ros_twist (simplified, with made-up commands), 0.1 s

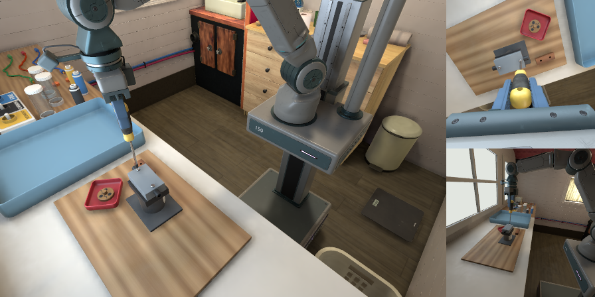R 611 -142 296, 1 0 -100, -31 -95 0, 29. Camera 793 328 616, -54 -50 -67, -68 74 0

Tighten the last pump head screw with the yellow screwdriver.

twist: {linear: {x: 0.002, y: 0.000, z: -0.024}, angular: {x: 0.00, y: 0.00, z: -0.08}}
gripper: {position: 0.020}
